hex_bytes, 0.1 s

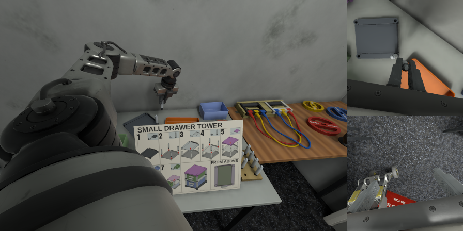R 504 240 -261, 0 100 0, 56 0 -83, 110. L -61 427 629, -26 94 22, 87 14 47, 13. Base. Head 56 40. Camera 593, 0 64 77, 100 0 0

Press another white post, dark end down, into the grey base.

80080080080080080000089475C9257B0816844FFF800800800800800
